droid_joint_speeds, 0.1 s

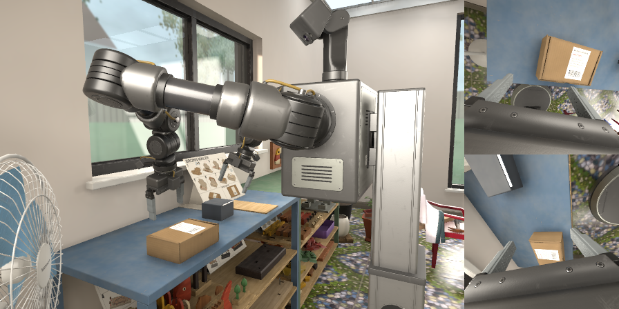R joints 113 37 -121 127 -54 -14 84, 501 -205 201, 34 17 -92, -94 0 -34, 110. L joints 107 33 -114 116 -57 -2 -9, 513 170 192, 18 -20 -96, -4 -98 20, 110. Torso joints 767. Base. Camera -152 871 447, 52 -85 -10, -86 -52 -1

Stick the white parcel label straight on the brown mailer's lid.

[-0.01, 0.03, -0.01, -0.02, 0.02, 0.01, -0.04, 0.00, 0.00, -0.02, 0.00, -0.02, 0.00, 0.01, 0.00, 0.00, 0.000, 0.000, 0.000, 0.00]
